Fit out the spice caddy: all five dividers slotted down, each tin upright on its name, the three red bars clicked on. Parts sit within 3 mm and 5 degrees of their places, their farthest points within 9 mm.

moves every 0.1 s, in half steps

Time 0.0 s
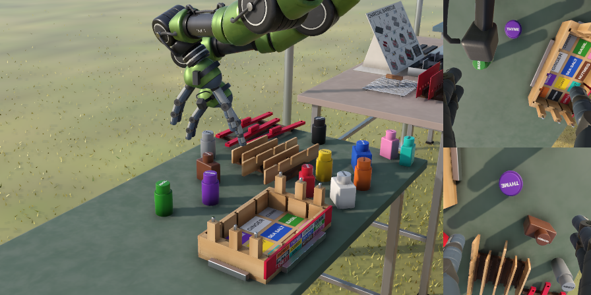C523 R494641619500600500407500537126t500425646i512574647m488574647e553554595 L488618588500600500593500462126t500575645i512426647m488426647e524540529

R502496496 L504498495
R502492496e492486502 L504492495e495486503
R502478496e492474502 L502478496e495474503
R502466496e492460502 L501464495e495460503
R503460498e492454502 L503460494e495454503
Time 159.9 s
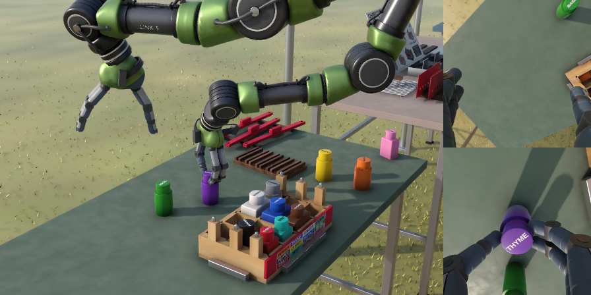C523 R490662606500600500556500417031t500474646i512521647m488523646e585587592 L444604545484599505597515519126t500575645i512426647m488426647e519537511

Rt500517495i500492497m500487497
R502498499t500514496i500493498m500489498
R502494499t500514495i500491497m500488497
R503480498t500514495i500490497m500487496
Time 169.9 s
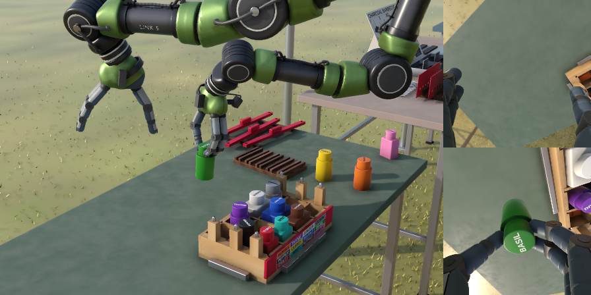C523 R488635586485598488563500422026t500478644i512522646m488521647e596590590 L444604545484599505597515519126t500575645i512426647m488426647e519537511

R646486472498522497500
R648494471499520498500
R648500471499520498500
R646508472499518498500
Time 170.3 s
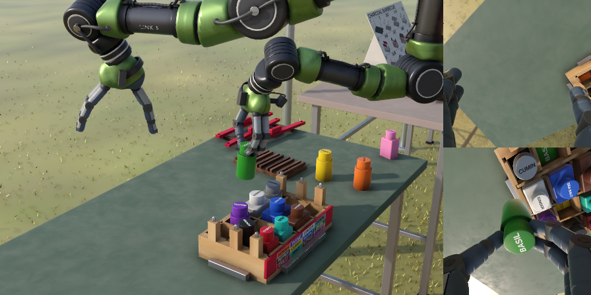C523 R516632581485598489551498414027t500478644i512522646m488521647e617593592 L444604545484599505597515519126t500575645i512426647m488426647e518537511

R640520474498518497500
R621540478499514498500
R595556484499512498500
R559560491
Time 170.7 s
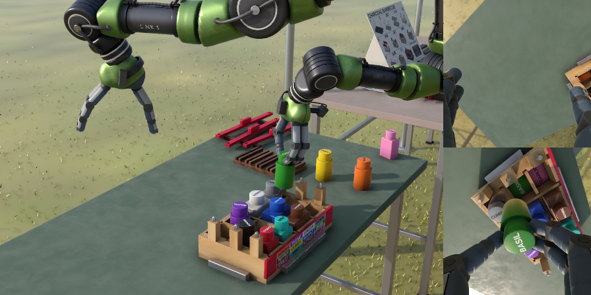C523 R536636578484598490544498410027t500478644i512522646m488521647e634592599 L445604545484599505597515519126t500575645i512426647m488426647e518537511

R529554494
R510534497
R503516498
hold
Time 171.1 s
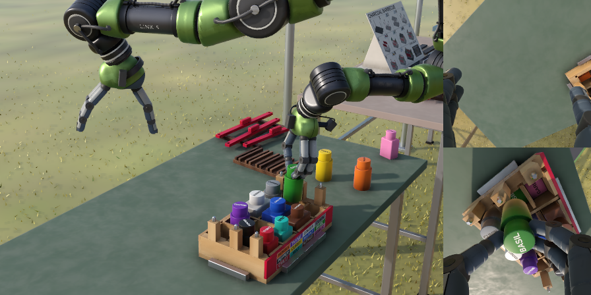C523 R541645577485598490542497409027t500478644i512522646m488521647e637591600 L444604545484599505597515519126t500575645i512426647m488426647e518537511

hold
hold
R499502498500500496500
R498510497499500494500
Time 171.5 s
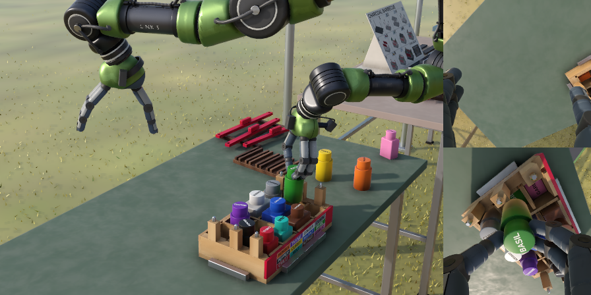C523 R541645577486598489542496409027t500478644i512522646m488521647e637591600 L445604545484599505597515519126t500575645i512426647m488426647e518537511

R496518498499500494500
R499528498
R502540499
R504548500
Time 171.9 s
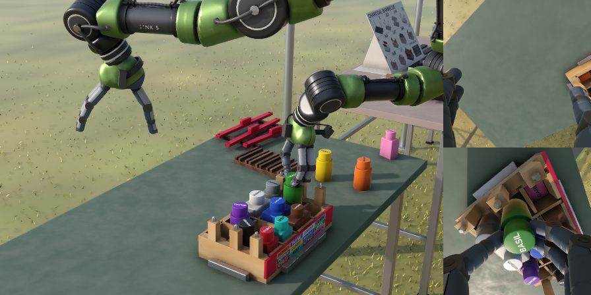C523 R541651576488599489542495409027t500478644i512522646m488521647e635592599 L444604545484599505597515519126t500575645i512426647m488426647e518537511

R504550500
R502544499
R502532499
R502520499
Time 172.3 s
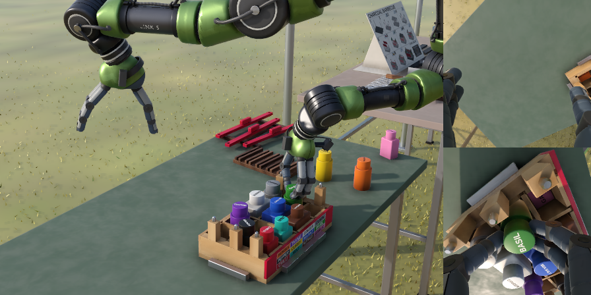C523 R541659576488599489542495409027t500478644i512522646m488521647e635592599 L444604545484599505597515519126t500575645i512426647m488426647e518537511

hold
hold
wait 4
R500500500
hold
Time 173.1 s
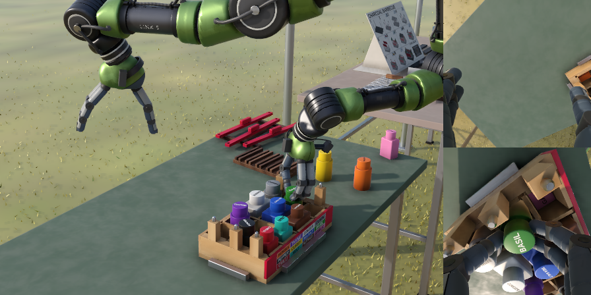C523 R541659576488599489542495409027t500478644i512522646m488521647e635592599 L444604545484599505597515519126t500575645i512426647m488426647e518537511

Rt500517494i500482493m500483493
hold
hold
Rt500509497i500491497m500491497
Rt500501500i500500501m500500501
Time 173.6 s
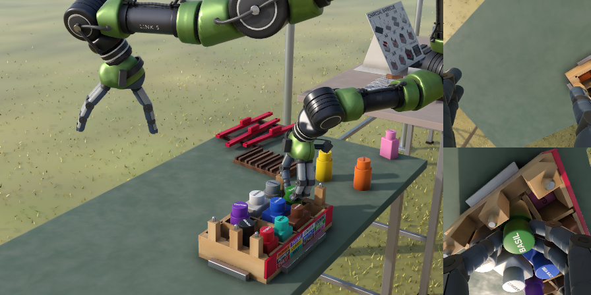C523 R541659576488599489542495409027t500478644i512522646m488521646e635592599 L444604545484599505597515519126t500575645i512426647m488426647e518537511

Rt500499500i500502500m500502500
R502496499t500498500i500503500m500503500
R502482499t500497500i500504500m500503500
R501464502t500493500i500506500m500507500
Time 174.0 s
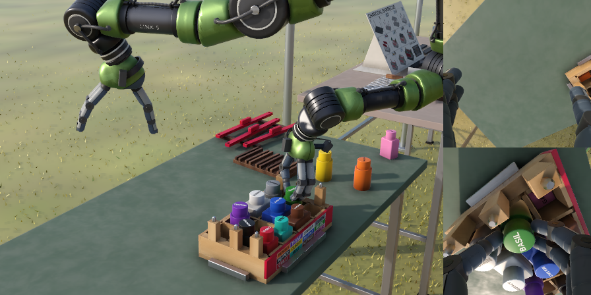C523 R541659576488599489542495409033t500475645i512525646m488524647e635592599 L444604545484599505597515519126t500575645i512426647m488426647e518537511

R501448513500506500500
R500442532500514500500
R502450566500526500500t500498501
R503464600501538502500
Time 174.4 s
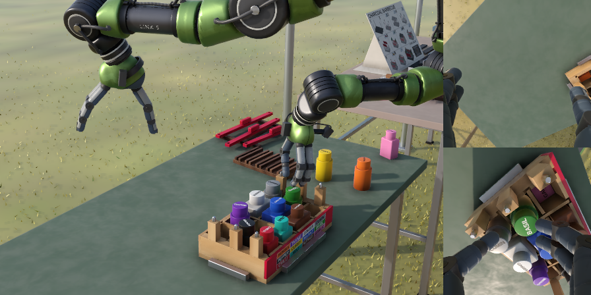C523 R541650581487599489535495407044t500469645i512530647m488530647e636592598 L444604545484599505597515519126t500575645i512426647m488426647e518537511

R510480628503548501500
R519490639503556501500
R529496645503564501500
R540500643503568501500
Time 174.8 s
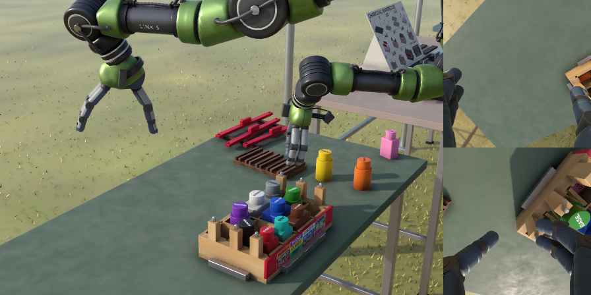C523 R543647605484599494505495400045t500468646i512530647m488530647e639591593 L444604545484599505597515519126t500575645i512426647m488426647e518537511

R552500641504572500500
R562500637504574500500
R571500632504576500500
R578500628504576500500
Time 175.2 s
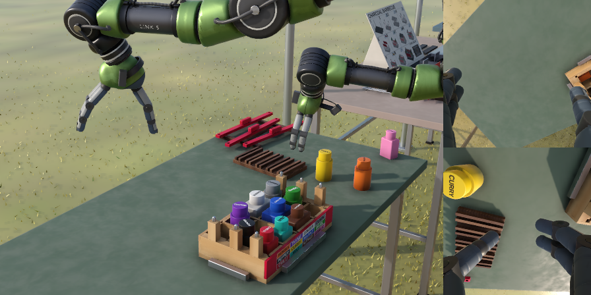C523 R552647629483599502462496407045t500468646i512530647m488530647e638591587 L444604545484599505597515519126t500575645i512426647m488426647e518537511

R586500623504576500500
R594500617504578500500
R601500610505578497500
R609500603505576497500
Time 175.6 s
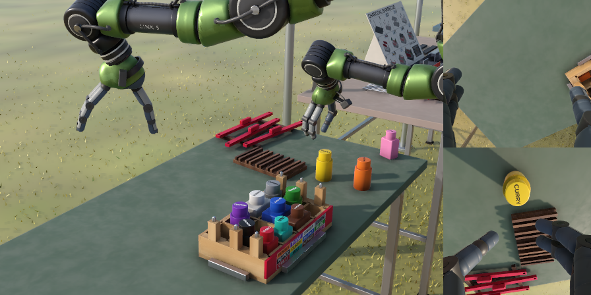C523 R567647650486598511425497434045t500468646i512530647m488530647e633592583 L444604545484599505597515519126t500575645i512426647m488426647e518537511

R617500596503574498500
R623498588503572498500
R630498579503570498500
R634500570502568496500
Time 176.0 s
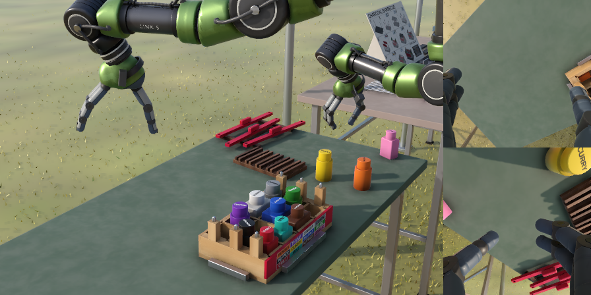C523 R588647666493598516404498471045t500468646i512530647m488531647e627592582 L444604545484599505597515519126t500575645i512426647m488426647e518537511

R638500561502564496500
R640498553502560496500
R637498540502552496500
R627498530502544496500
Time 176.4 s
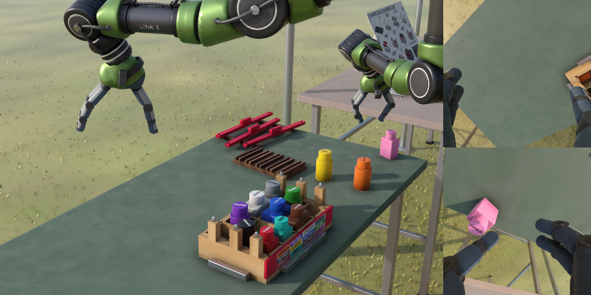C523 R611647676500598518400499507045t500468646i512530647m488531647e622593585 L444604545484599505597515519126t500575645i512426647m488426647e518537511

R602500519501532497500
R573500510501522497500
R542500505
R521498500
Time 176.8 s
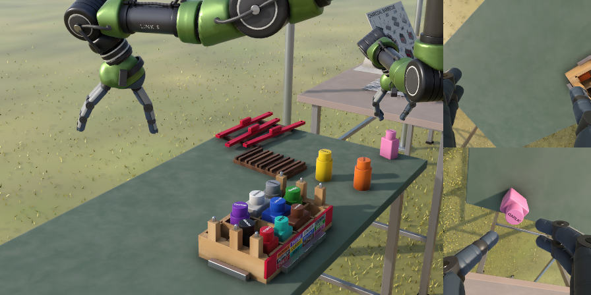C523 R625647679504598518402500522045t500468646i512530647m488531647e620593587 L445604545484599505597515519126t500575645i512426647m488426647e518537511

hold
R503498498
hold
R502502499t500503500i500497500m500497500
R502520499t500504499m500497499
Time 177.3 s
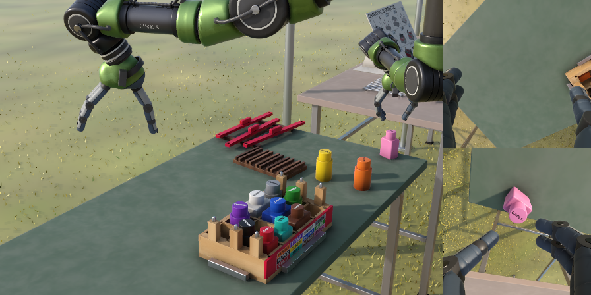C523 R627647679505598518403500522044t500469646i512530647m488530647e620593587 L444604545484599505597515519126t500575645i512426647m488426647e518537511

R499540498t500502500m500497500
R501560497t500505499i500497499m500497499
R501566497t500500501i500499500m500499500
R501558497t500499500
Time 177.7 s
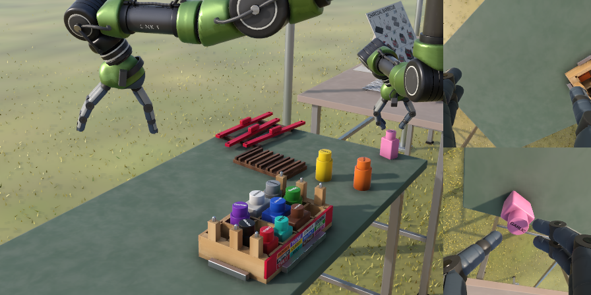C523 R626656679505598518403500522036t500473645i512527646m488527646e620593588 L444604545484599505597515519126t500575645i512426647m488426647e518537511

R502542499t500498500
R502522499
hold
hold
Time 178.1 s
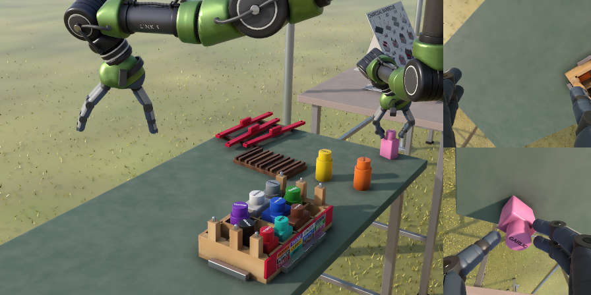C523 R626662679505598518403500523039t500471645i512527646m488527646e620593588 L444604545484599505597515519126t500575645i512426647m488426647e518537511

hold
Rt500504500i500496500m500497500
Ri500495500m500496500
Rt500505500i500495500m500496500
Rt500504500i500495500m500496500
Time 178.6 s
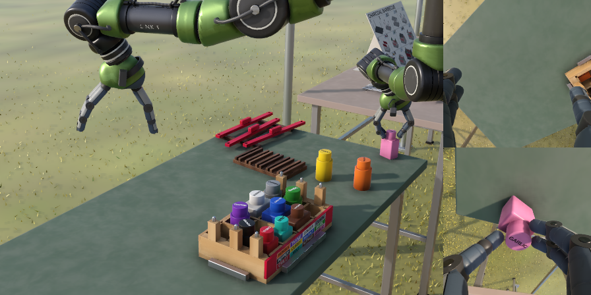C523 R626662679505598518403500522030t500476645i512522646m488523646e620593588 L444604545484599505597515519126t500575645i512426647m488426647e518537511

Rt500504500i500495500m500496500
Rt500504500i500495500m500496500
Rt500504500i500495500m500496500
Rt500499500i500501500m500496500
Rt500501500i500499499m500501500
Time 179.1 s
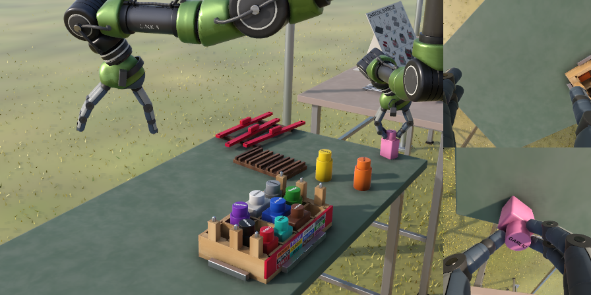C523 R626662679505598518403500522024t500478646i512519647m488519646e620593588 L444604545484599505597515519126t500575645i512426647m488426647e518537511

Rt500509497i500493497m500495498
Rt500516494i500488496m500491497
Rt500516494i500487496m500489496
R501496497t500514495
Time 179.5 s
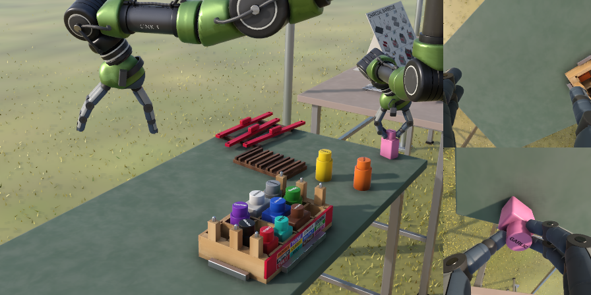C523 R626662679505598518403500522021t500481645i512519646m488519646e620593588 L444604545484599505597515519126t500575645i512426647m488426647e518537511

R501480497t500513495
R499460498500496500500
R486430496500488500500
R467410491500480500500
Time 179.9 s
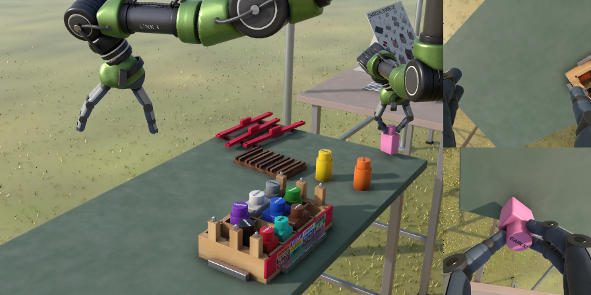C523 R626658679504598518402500521021t500481645i512519646m488519646e620593587 L444604545484599505597515519126t500575645i512426647m488426647e518537511

R435402485501470502500t500515494i500486495m500488496
R407406476501462502500t500517493i500484494m500486495
R386420465499456503500t500519492i500482493m500484494
R375436453498454501500
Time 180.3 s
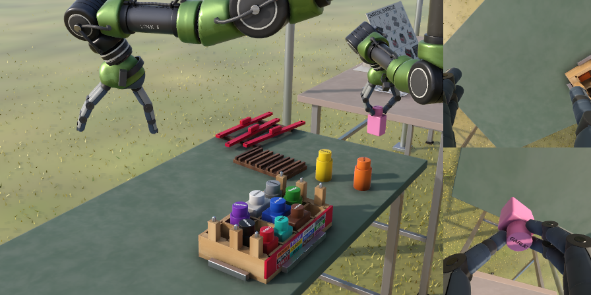C523 R611640675500598519400500500020t500481644i512519646m488519646e623593583 L444604545484599505597515519126t500575645i512426647m488426647e518537511

R371452441498452501500
R372464431498450501500i500483494
R377472421499446503500
R381478412499444503500
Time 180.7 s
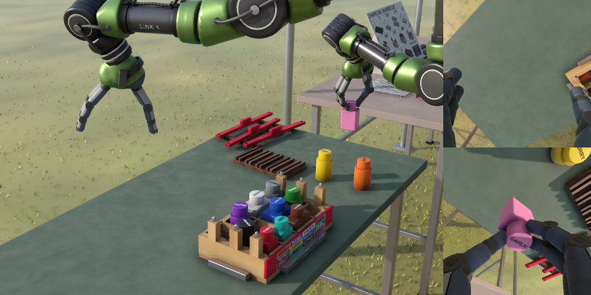C523 R589633665495598518404500470020t500481644i512518646m488519646e628592582 L444604545484599505597515519126t500575645i512426647m488426647e518537511

R387482402498444504500
R392486394498442504500
R399490387498440504500
R407492381497440502500
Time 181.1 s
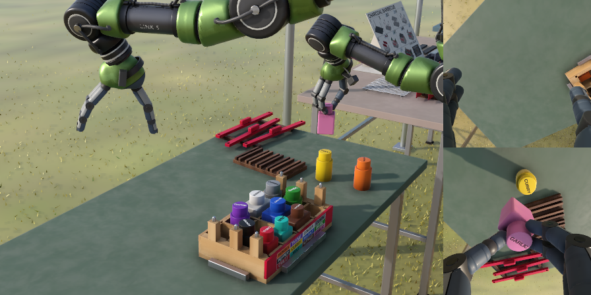C523 R570630647488598515420499440020t500481644i512518646m488519646e634592583 L444604545484599505597515519126t500575645i512426647m488426647e518537511

R416496373497440502500
R425498368497440502500
R435500362497440502500
R447500357498440501500
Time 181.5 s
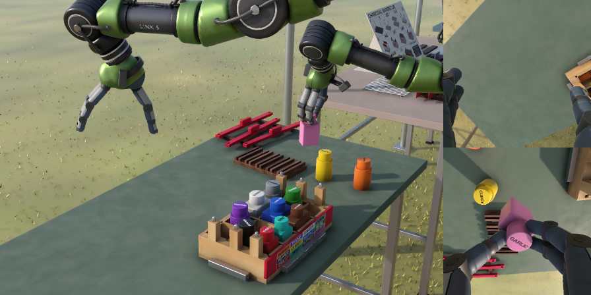C523 R557630628484598509442499418020t500481644i512518646m488519646e639591589 L444604545484599505597515519126t500575645i512426647m488426647e518537511

R458500353498440501500
R469500351497442502500
R479502350497444502500
R490506348496446500500
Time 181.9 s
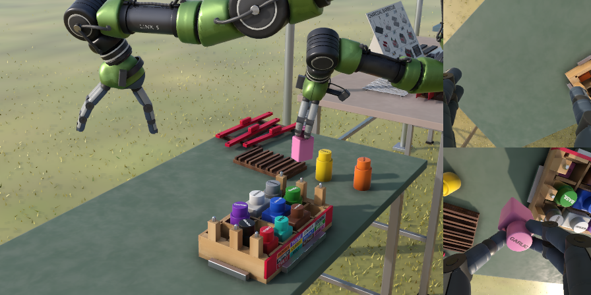C523 R549630599482598502478498402020t500481644i512518646m488519646e639591596 L444604545484599505597515519126t500575645i512426647m488426647e518537511

R502516348497450499500
R511530357497454499500
R517548383497462499500
R517564414496470500500
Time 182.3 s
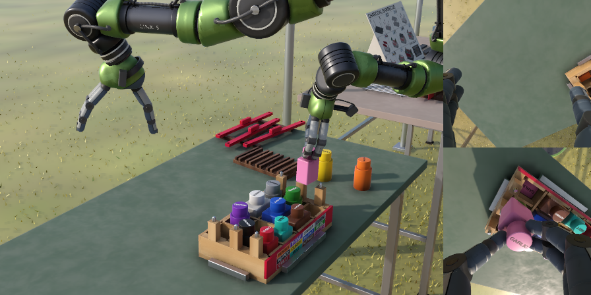C523 R550634575483598497506498400020t500481644i512518646m488519646e635592602 L444604545484599505597515519126t500575645i512426647m488426647e518537511

R513566451497480499500
R507560477498490501500
R503538494
hold
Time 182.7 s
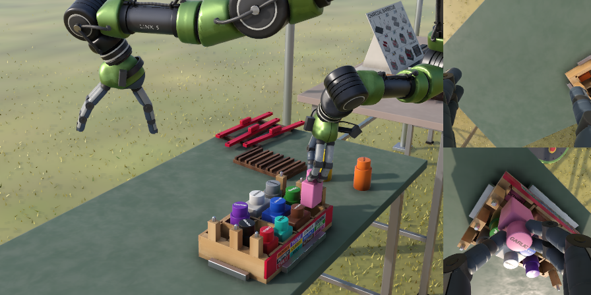C523 R552644569483598495514497401020t500481644i512518646m488519646e635591604 L444604545484599505597515519126t500575645i512426647m488426647e518537511

hold
hold
hold
R502502499499498498500
R502508499500498496500
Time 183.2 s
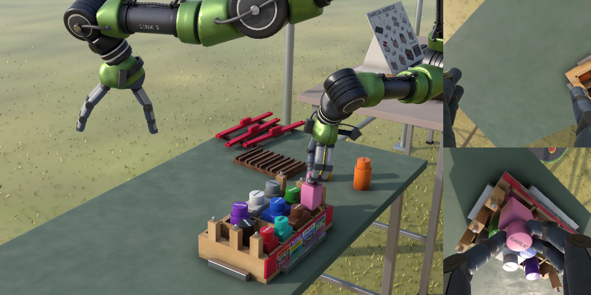C523 R552645569483598494515497401020t500481644i512518646m488519646e635591604 L444604545484599505597515519126t500575645i512426647m488426647e518537511

R502518499
R502528499
R502540499
R502548499t500518493i500482493m500484494
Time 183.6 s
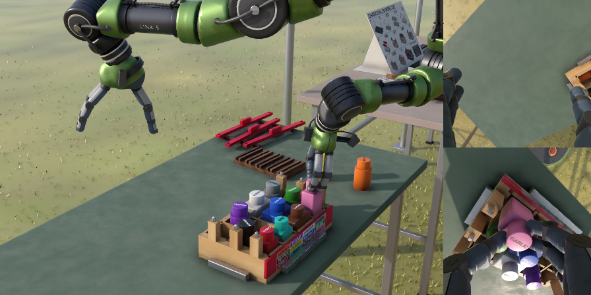C523 R552651569485599494515496401020t500481644i512518646m488519646e634592603 L444604545484599505597515519126t500575645i512426647m488426647e518537511

R502548499
R503544501
R502532499
R502520499
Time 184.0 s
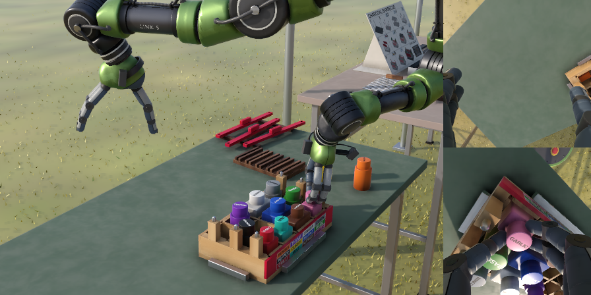C523 R552658569485599494515496401020t500481644i512518646m488519646e634592603 L444604545484599505597515519126t500575645i512426647m488426647e518537511

R502508499
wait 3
Rt500513495i500487495m500488495
Rt500505499i500495499m500496499
Rt500499500i500501500m500501500
R502496499t500498500i500502500m500502500
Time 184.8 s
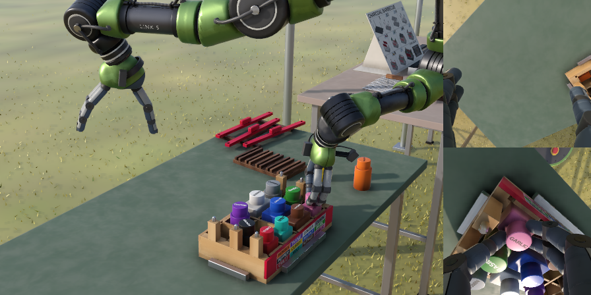C523 R552659569485599494515496401021t500480645i512519647m488519646e634592603 L444604545484599505597515519126t500575645i512426647m488426647e518537511

R503482501t500497500i500503500m500503500
R504466502500502500500t500496500i500504500m500504500
R508450521499510498500t500490500i500510500m500509500
R513444546501520497500t500492500
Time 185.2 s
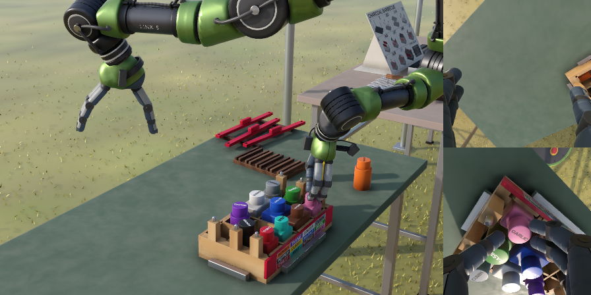C523 R552654570485599494513496401033t500475645i512524647m488524646e635591603 L444604545484599505597515519126t500575645i512426647m488426647e518537511

R524452584501534495500i500506500
R532466614503548494500t500498501
R539480635502558492500
R542490642501566490500
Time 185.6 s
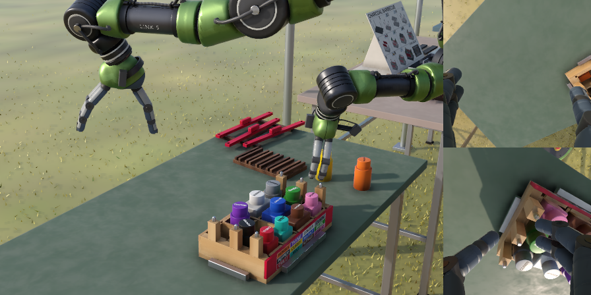C523 R556647587488599498488497401044t500469646i512530647m488530646e642590601 L444604545484599505597515519126t500575645i512426647m488426647e518537511

R541496645500570488500t500499500
R541500645500572488500
R539500646500572488500
R539500646498568489500
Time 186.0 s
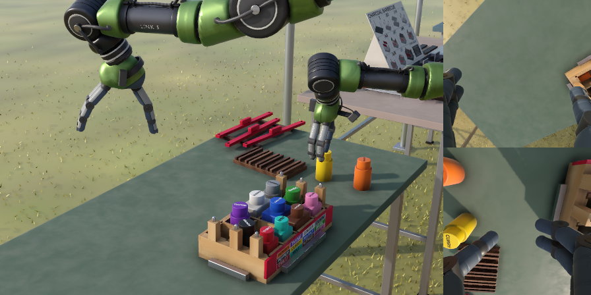C523 R563647612494600500449497414045t500468646i512530647m488530646e644590591 L445604545484599505597515519126t500575645i512426647m488426647e518537511

R538500640499560491500
R537500627498550492500
R529500601499536494500
R522500573500524496500
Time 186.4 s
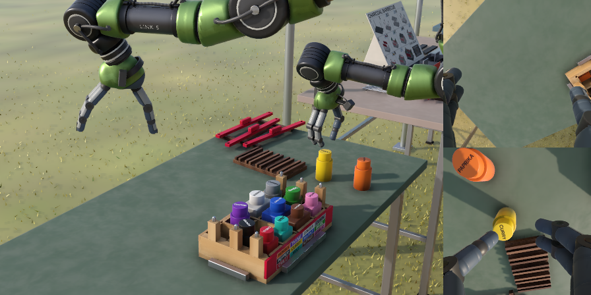C523 R568647633499600499426498433045t500468646i512530647m488530646e634592585 L444604545484599505597515519126t500575645i512426647m488426647e518537511

R514498543
R507498519
hold
hold
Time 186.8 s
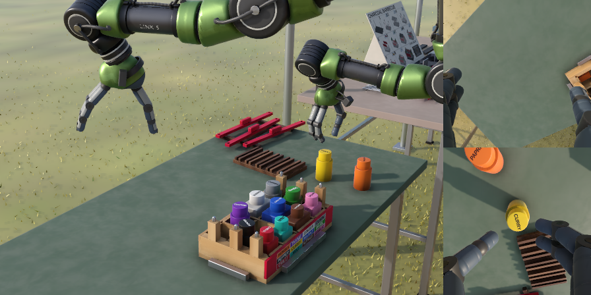C523 R570647640500600499421500439045t500468646i512530647m488530646e631592585 L444604545484599505597515519126t500575645i512426647m488426647e518537511

hold
R500520500
R500542500
R502564499
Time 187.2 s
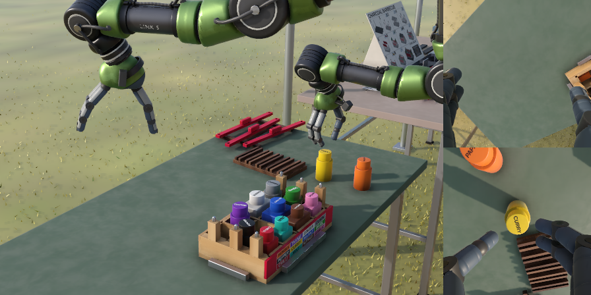C523 R570652640500600499421500438045t500468646i512530647m488530646e631592586 L444604545484599505597515519126t500575645i512426647m488426647e518537511

R502568499
R502558499
R502542499
R501522497
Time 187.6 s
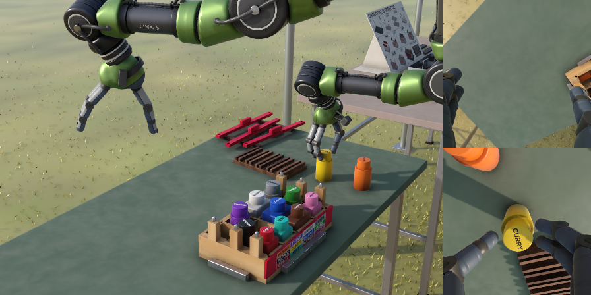C523 R570661640500600499421500439045t500468646i512530647m488530646e630592586 L444604545484599505597515519126t500575645i512426647m488426647e518537511

hold
hold
hold
Rt500504500i500495500m500497501
Rt500505500m500496501
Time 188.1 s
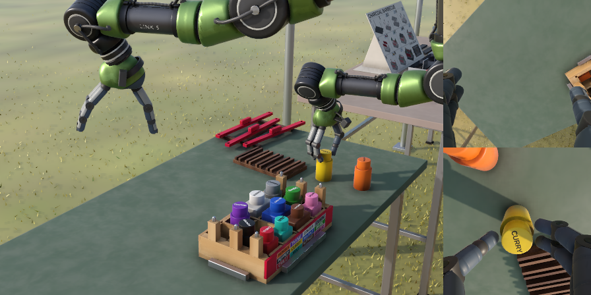C523 R570662640500600500421500439042t500470646i512528647m488529647e630593586 L444604545484599505597515519126t500575645i512426647m488426647e518537511

Rt500505500i500495500m500495500
Rt500505500i500495500m500494500
Rt500505500i500495500m500494500
Rt500505500i500495500m500495500
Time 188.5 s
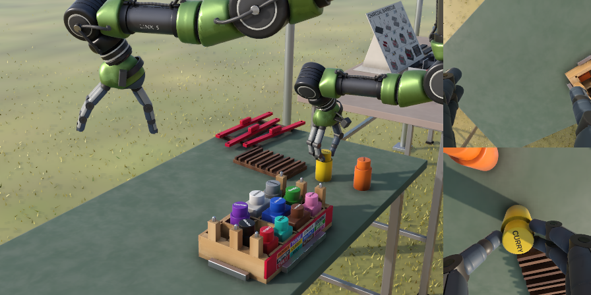C523 R570662640500600500421500439031t500475646i512523647m488523647e630593586 L444604545484599505597515519126t500575645i512426647m488426647e518537511

Rt500501500i500495500m500498500
Rt500505499i500497499m500496499
Rt500513496i500491497m500490497
Rt500520492i500486495m500485495
R502496499503500501500
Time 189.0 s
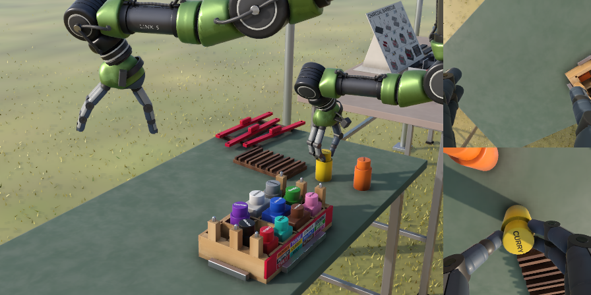C523 R570662640500600500421500439027t500478645i512521647m488522647e630593586 L444604545484599505597515519126t500575645i512426647m488426647e518537511

R502480499504502502500i500485495m500484495
R501460497506506506500t500518493m500483494
R491432489512516516500
R479410475520528530500
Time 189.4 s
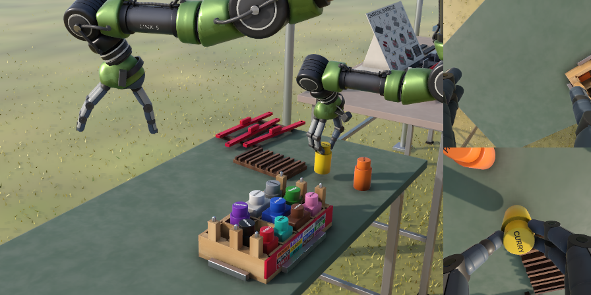C523 R569654639494600505418498443026t500478645i512521647m488522647e633592585 L444604545484599505597515519126t500575645i512426647m488426647e518537511

R458406455524540544500t500520492i500483493m500481493
R441414439518548554500
R427430427507552559500i500483494
R424446422493552560500
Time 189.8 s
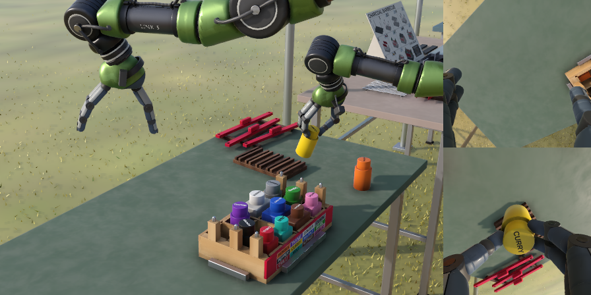C523 R558640629467592520409475467026t500478645i512521646m488522647e641590585 L445604545484599505597515519126t500575645i512426647m488426647e518537511

R423460416478552557500
R423470413465552551500
R426476409455554542500
R428480405448554533500
